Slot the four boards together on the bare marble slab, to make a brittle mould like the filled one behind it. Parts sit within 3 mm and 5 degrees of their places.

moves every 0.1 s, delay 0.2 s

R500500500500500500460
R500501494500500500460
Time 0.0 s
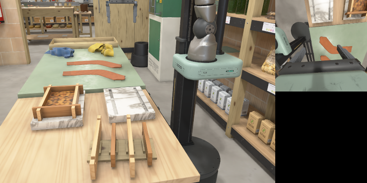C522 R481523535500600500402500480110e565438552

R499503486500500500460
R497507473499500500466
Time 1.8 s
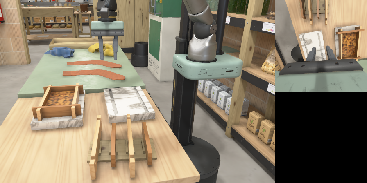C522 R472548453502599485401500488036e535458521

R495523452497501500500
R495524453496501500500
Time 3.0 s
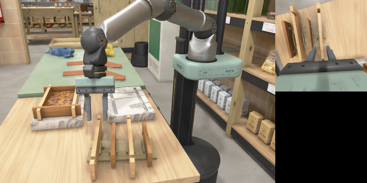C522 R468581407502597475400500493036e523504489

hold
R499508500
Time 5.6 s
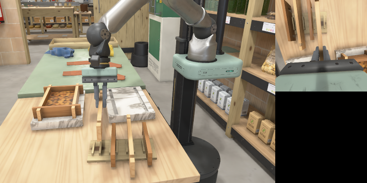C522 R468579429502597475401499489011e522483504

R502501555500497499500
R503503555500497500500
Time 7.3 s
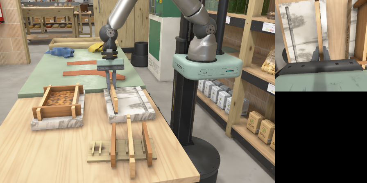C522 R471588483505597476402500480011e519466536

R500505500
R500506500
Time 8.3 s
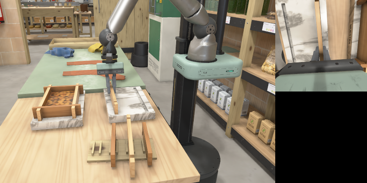C522 R471591483505597475402500480011e517468535

hold
hold
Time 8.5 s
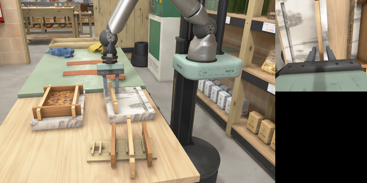C522 R471592483505597476402500480035e516469535

hold
R500492500
R500483499
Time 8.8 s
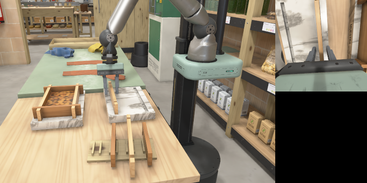C522 R471592483505597475402500480035e516469535

R502478496
R503477490
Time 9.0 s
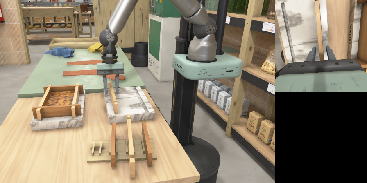C522 R471591483505597475402500480035e517468535

R507481476501501500500
R510487463502502500500
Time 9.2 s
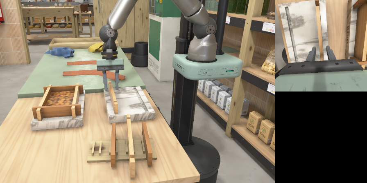C522 R471586482505597475402500480035e519465535

R513492455502502500500
R513494453502503500500
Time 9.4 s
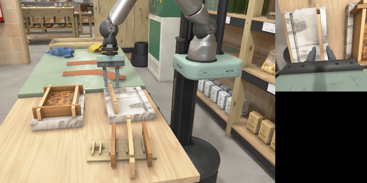C522 R473581478505597476402500480035e522463533

R514496452502503500500
R514498452502503501500
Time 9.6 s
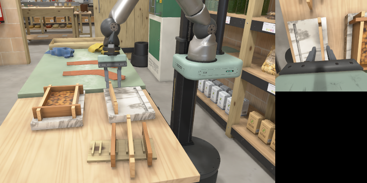C522 R475579468504597477402500482035e524464527

R514499452502503501500
R514500451502502500500
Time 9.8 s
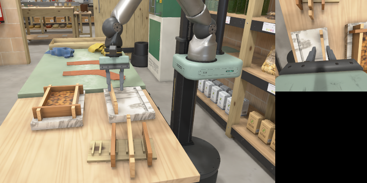C522 R478578457504598479401500484035e527465520

R514501451502502500500
R514502452502503501500
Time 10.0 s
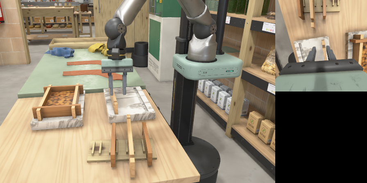C522 R481578447503598481401500487035e529468513

R514504452501503501500
R513506454501503500500
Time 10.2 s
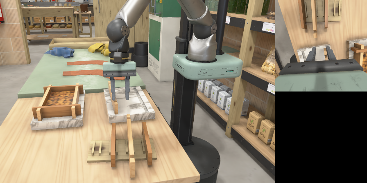C522 R484578436503598482401500488035e531472506

R511507460501502500500
R510507467501501500500
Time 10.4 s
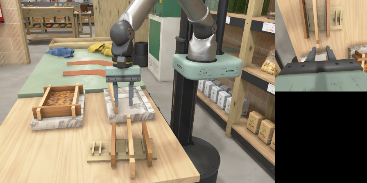C522 R488579425501599483400500491035e533476498

R507507478
R503507487
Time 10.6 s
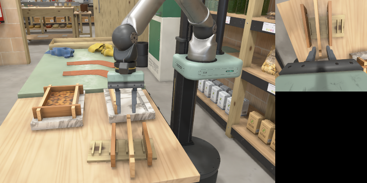C522 R490581416501599485400500492035e534482492

R501504495
hold
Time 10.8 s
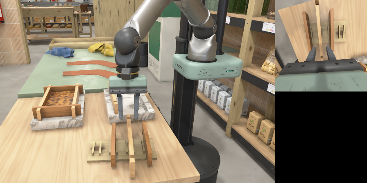C522 R492582411502599485400501493035e535486489

R500500500
hold
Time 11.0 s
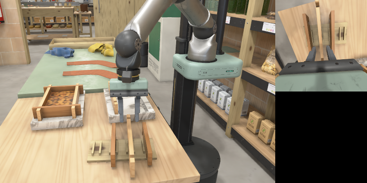C522 R492583409501599485400500493035e535488488

R500501500
R500507500
R500514500
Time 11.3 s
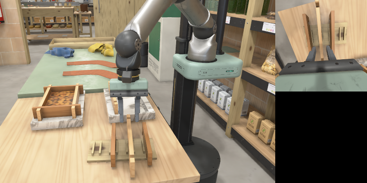C522 R492583409501599485400500493035e535488488

R500521500
R500523500
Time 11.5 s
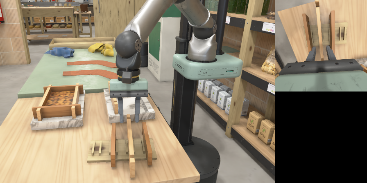C522 R492584409501599485400500493035e535488487

R500519500
R500512500
